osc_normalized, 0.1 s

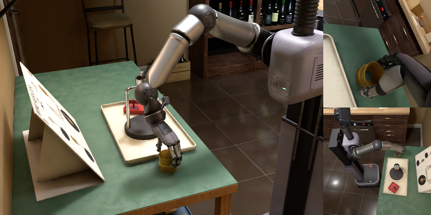R 523 -40 42, 3 -13 -99, -24 96 -14, 68, tips 13 -1 104, 17 79 106, 3 81 105, -10 80 102. Base. Camera 978 755 666, -43 -78 -45, -87 49 -3

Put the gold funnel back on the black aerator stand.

[0.000, 0.000, 0.000, 0.000, 0.000, 0.000, -0.47, 0.000, 0.014, -0.001, 0.000, 0.000, 0.000, 0.000, -0.008, 0.000, 0.000, -0.009, 0.000, 0.000, 0.000, 0.000]
